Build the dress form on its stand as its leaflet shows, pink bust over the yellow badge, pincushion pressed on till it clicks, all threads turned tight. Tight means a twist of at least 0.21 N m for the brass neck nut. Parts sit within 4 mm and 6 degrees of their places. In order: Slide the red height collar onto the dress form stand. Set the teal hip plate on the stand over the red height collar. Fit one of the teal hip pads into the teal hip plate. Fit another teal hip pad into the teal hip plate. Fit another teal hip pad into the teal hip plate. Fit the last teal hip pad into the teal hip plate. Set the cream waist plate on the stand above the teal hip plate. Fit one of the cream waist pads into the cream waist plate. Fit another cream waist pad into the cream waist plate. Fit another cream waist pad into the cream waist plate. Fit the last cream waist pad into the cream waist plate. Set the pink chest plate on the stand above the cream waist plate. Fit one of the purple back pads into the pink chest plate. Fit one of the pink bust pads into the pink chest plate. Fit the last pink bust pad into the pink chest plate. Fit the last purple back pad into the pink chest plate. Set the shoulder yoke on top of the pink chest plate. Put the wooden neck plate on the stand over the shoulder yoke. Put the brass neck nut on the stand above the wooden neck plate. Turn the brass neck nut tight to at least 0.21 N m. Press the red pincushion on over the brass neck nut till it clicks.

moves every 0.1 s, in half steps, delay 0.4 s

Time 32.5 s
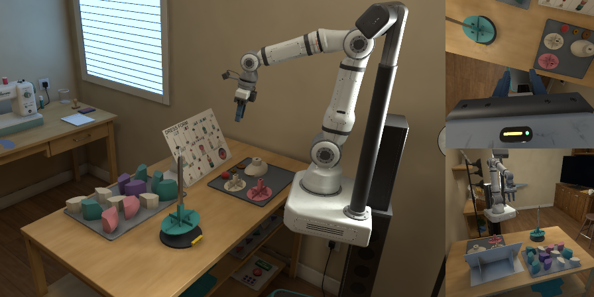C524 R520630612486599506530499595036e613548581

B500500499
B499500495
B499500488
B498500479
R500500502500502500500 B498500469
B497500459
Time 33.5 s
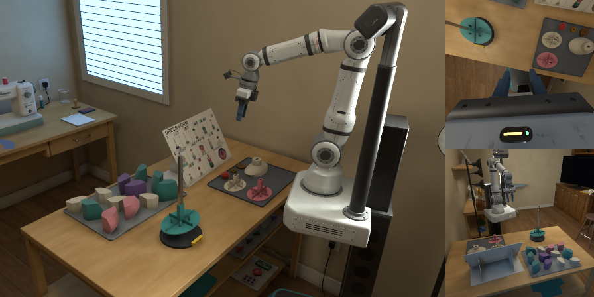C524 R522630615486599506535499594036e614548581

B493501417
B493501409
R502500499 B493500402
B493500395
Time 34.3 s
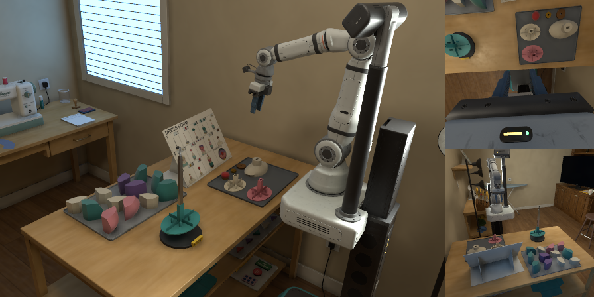C524 R540630639488599510560499580036e618548579

B487506380
B488503383
B492497390
B492499385
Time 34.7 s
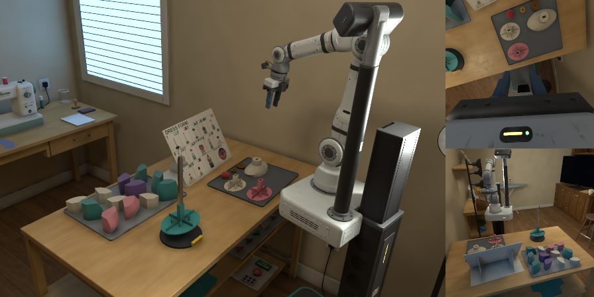C524 R560630655491599512577499564036e622548578

B490504388
B493500388
B493497388
B490502387
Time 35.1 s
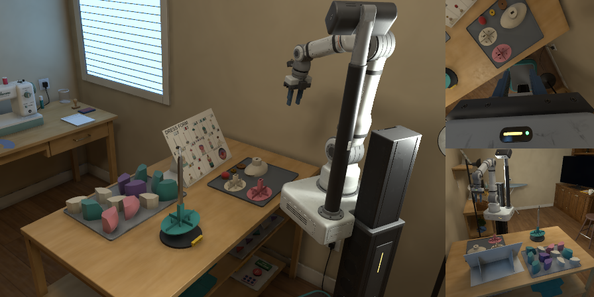C524 R586631666495599514591499541036e625548575

B488504390
B492497402
B493495399
B491501404
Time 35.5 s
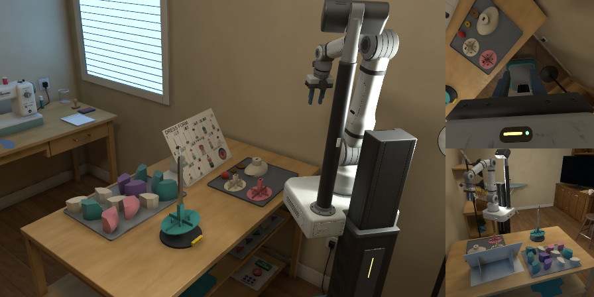C524 R613631671498599514599500516036e626548572

B493499405
B495495414
R518506512 B493498415
B492500419
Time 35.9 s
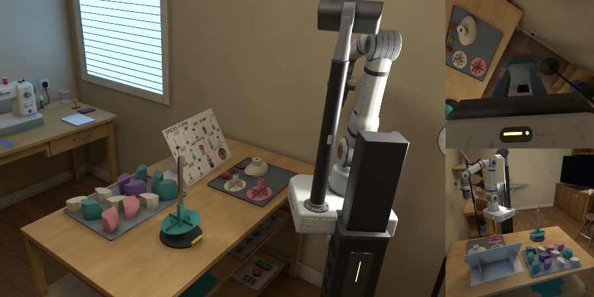C524 R636631667501599514600500493036e626548568

B495497428
B495495433
B493498442
R487496495 B495498447
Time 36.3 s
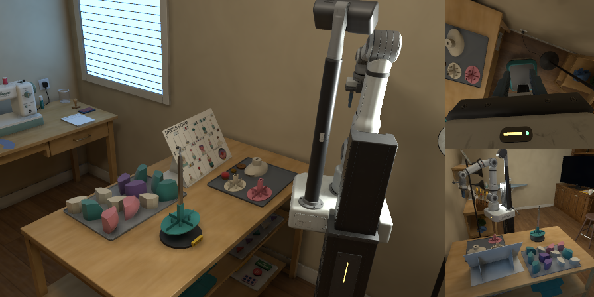C524 R652630660504599514597499475036e626548565

B497495458
B497496465
R500500502 B497497474
hold
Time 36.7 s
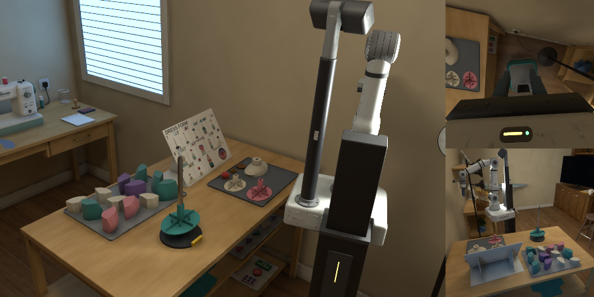C524 R662630654507599514593499463036e625548563

B497496489
B492497494
B486497497
B481497499
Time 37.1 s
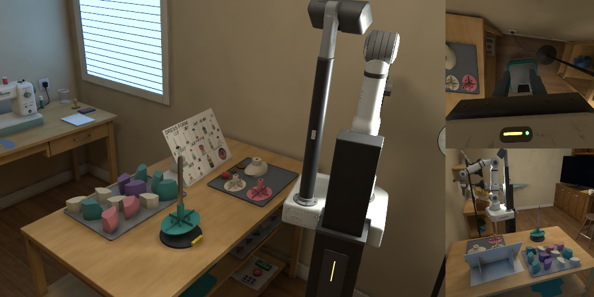C524 R667630651508599513590499457036e625548563

B477497502
B472497505
B466497506
B461497506
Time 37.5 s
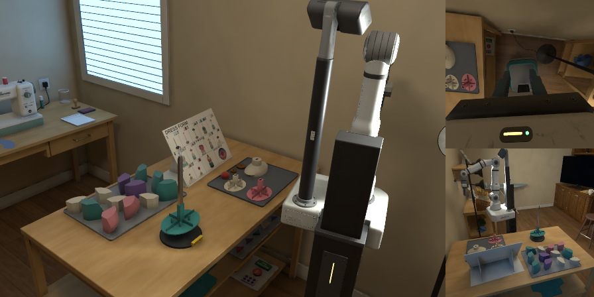C524 R667630648508599513590499457036e624548560

B458498506
B455498508
B450498510
B447498512
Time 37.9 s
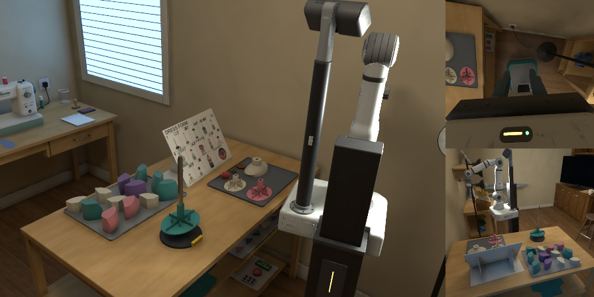C524 R660630638507599513591499459036e620548550

B445499513
B444499516
B441498517
B440498519
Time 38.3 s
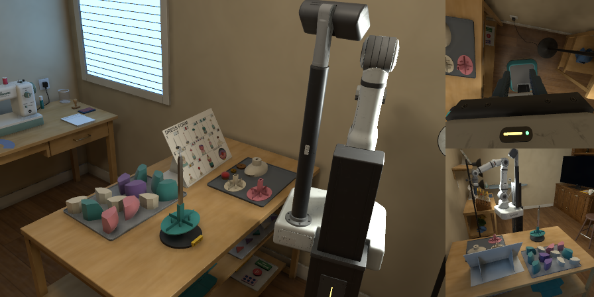C524 R648630619507599514593499462036e611548528

B440499518
B440498518
R500502502 B440498517
B441498516
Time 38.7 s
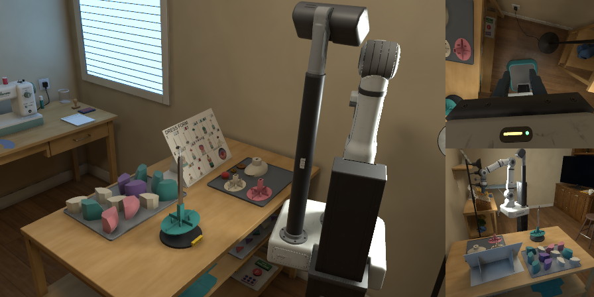C524 R637630602506599514594499466036e605548512

B444499517
B445498516
B447498515
B450498513
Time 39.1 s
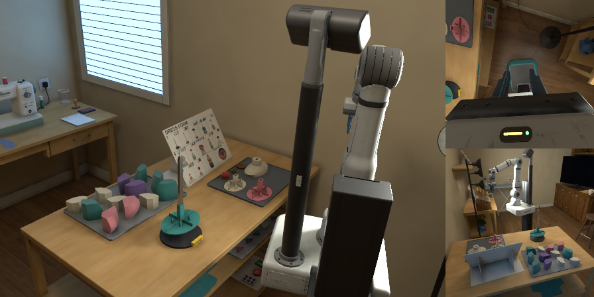C524 R625630580506599514596499471036e597548489

B454499512
B458498510
B462498508
B466498507
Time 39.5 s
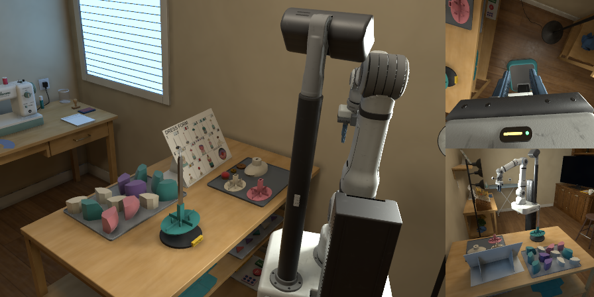C524 R614630560505599515597499475036e590548467

B470498504
B475498503
B480498501
B485498501
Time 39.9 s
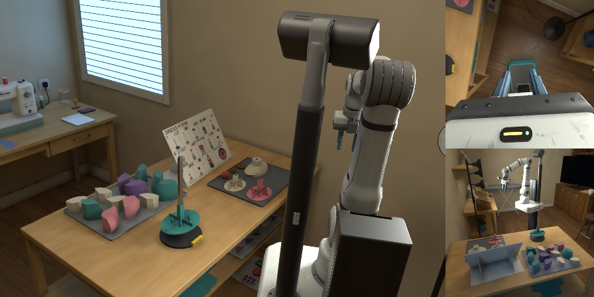C524 R606630545504599515598499479036e586548451

B490498500
hold
hold
hold
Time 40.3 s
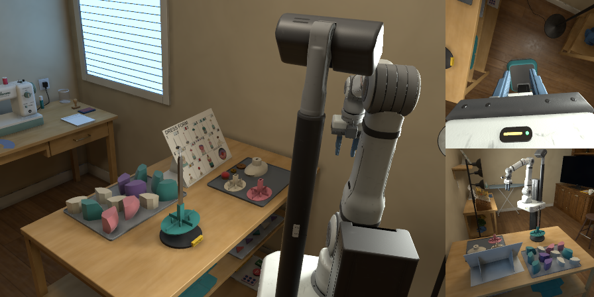C524 R603630536504599515598499480036e583548441

hold
hold
B500500501
B502500505
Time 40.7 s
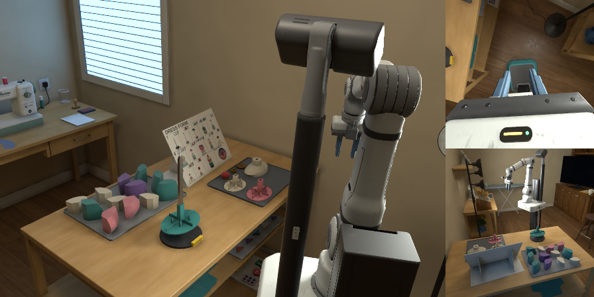C524 R603630535504599515598499480036e583548438

B505500513
B508500525
R500500502 B512501540
B516501553
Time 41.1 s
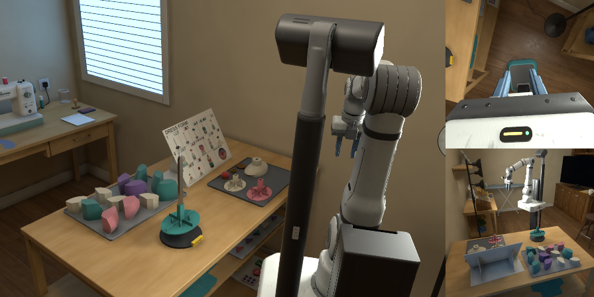C524 R603630535504599515598499480036e583548438

R498500501 B519501566
B522502578
B525502590
R498500500 B528504601
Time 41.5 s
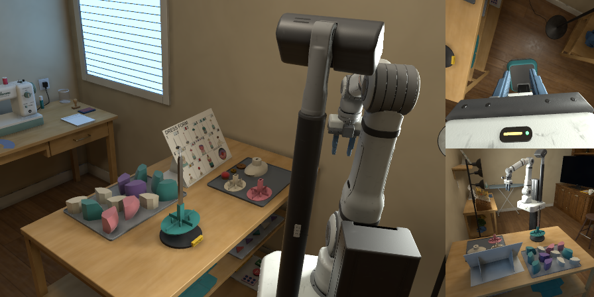C524 R600630539504599515599499484036e583548441

B530504611
R498500500500498500500 B532505620
B534506625
B536507628
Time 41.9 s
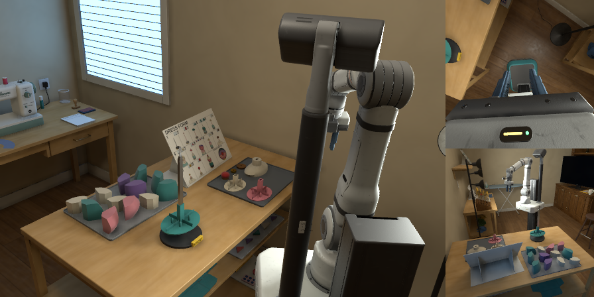C524 R585630551501599515600499499036e583548452

B535507630
R502500499 B536508633
B539513625
B537510615
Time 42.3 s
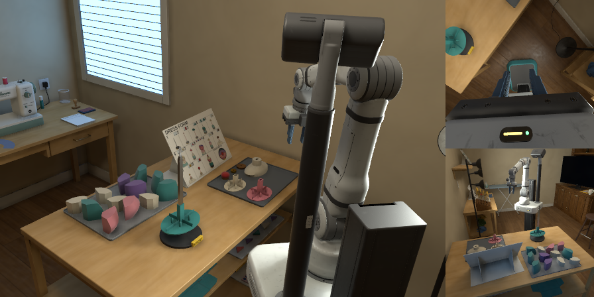C524 R564630560498599515598499519036e582548462

R497502503 B532504605
B533508602
B536515585
B530508570
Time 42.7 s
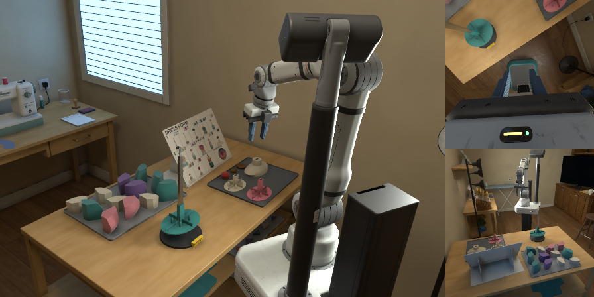C524 R528630565494599514589499546036e576548475

R512498503 B525504564
R529490501 B525509557
B522510551
R482506498500502498500 B516507545
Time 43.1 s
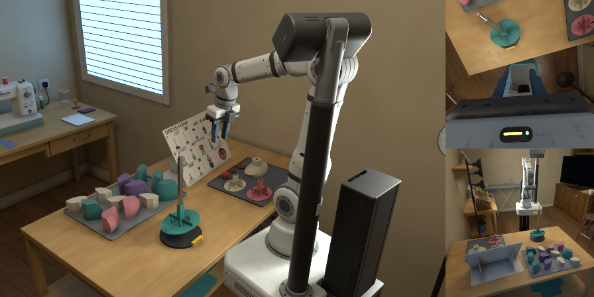C524 R496631560491599512572498569036e568548487

B514508543
B512511532
R487504495 B508511528
B505510524
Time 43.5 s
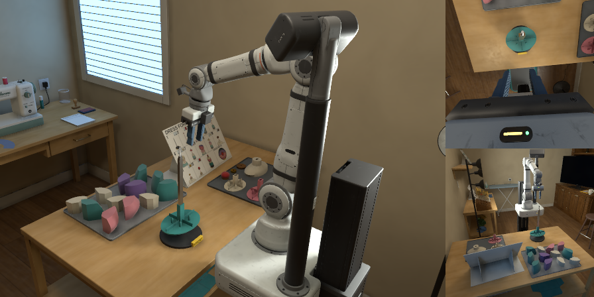C524 R478631554489599510560498580036e560548495

R514496503 B503511517
R502498500
hold
R501500504
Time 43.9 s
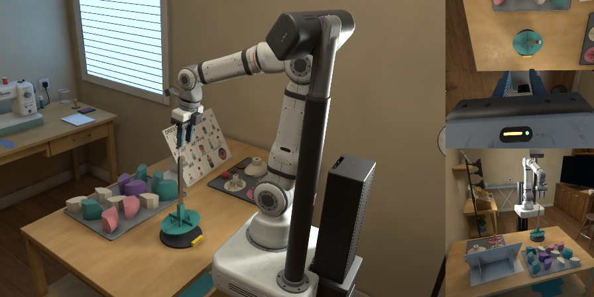C524 R472630551488599509553499585036e556548499

hold
hold
hold
hold
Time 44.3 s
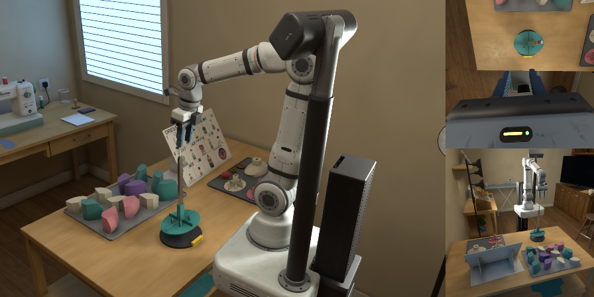C524 R472630551487599509552499585036e555548499

hold
hold
hold
R489506520502506500534 B500500500
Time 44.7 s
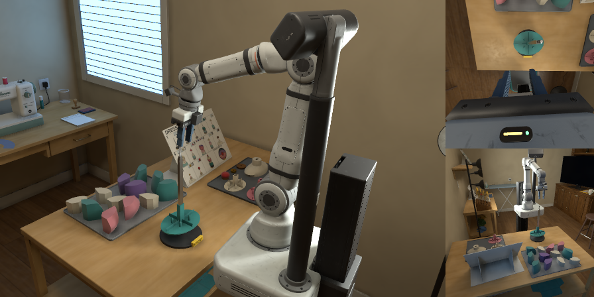C524 R472630551487599509552499585036e555548499

R476512541502514500500
R460526575504524501500
R450536599506530499500
R445548617508534500500
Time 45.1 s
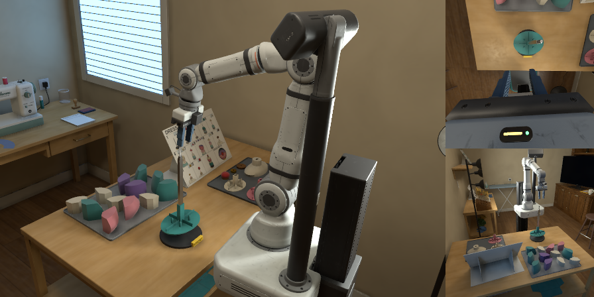C524 R472630551487599509552499585036e555548499

R448554621508536502500
R452562624509536504500
R452566624509534504500
R452570622509530504500
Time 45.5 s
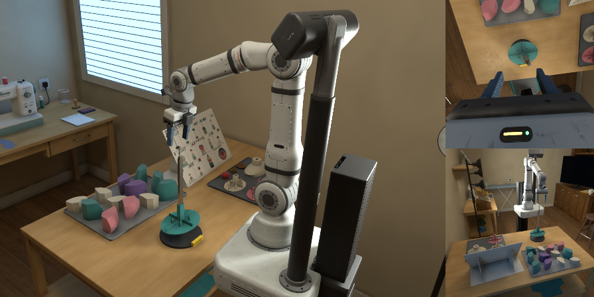C524 R462637570490598515569496573070e538548510

R453572618507528504500
R456576617507528504500
R457580613507526506500
R457586611509524506500
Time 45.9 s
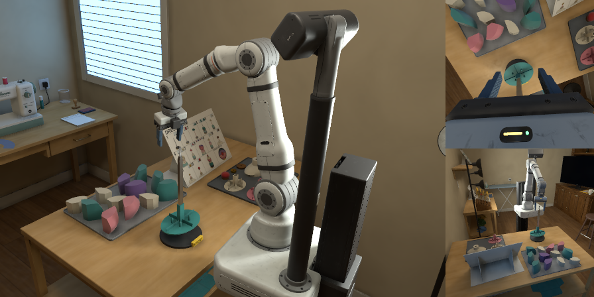C524 R453648591492597521582494557070e524551522

R458590607509524506500
R459596603507522506500
R462602598507522506500
R469606595507520506500
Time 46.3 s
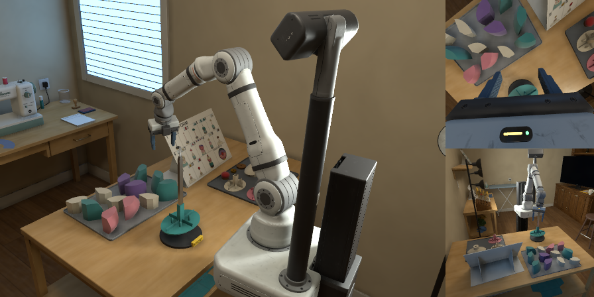C524 R443666617494596527592495538070e505565544

R473610588507520506500
R479608577507518506500
R487602565505514505500
R493580546503508503500
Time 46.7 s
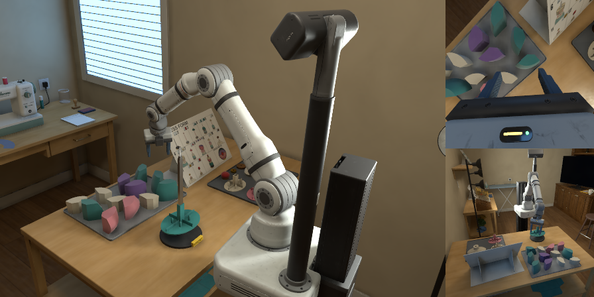C524 R436684635495595531597497525070e495578557

R495556528
R497528512
hold
hold
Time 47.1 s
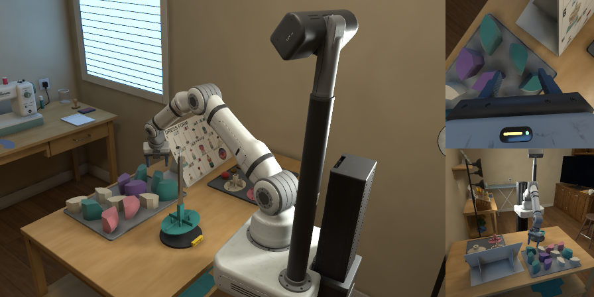C524 R433705650496594534599499514070e487598570

hold
hold
R501514506
R500532510
